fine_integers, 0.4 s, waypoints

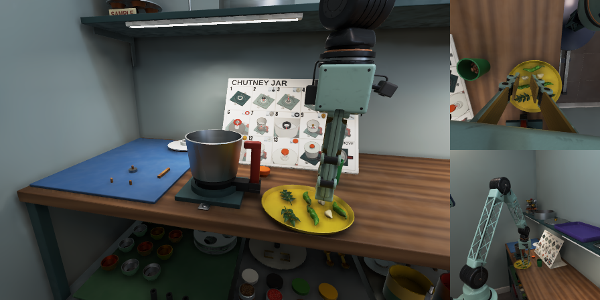R 494 -299 49, 1 0 -100, -22 98 0, 32. Camera 416 180 266, 55 -78 -30, -81 -58 1
49410,-29870,4882,-3412,31175,-47,3203

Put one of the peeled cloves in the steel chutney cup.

49432,-29846,3079,-3528,31188,-12,3200
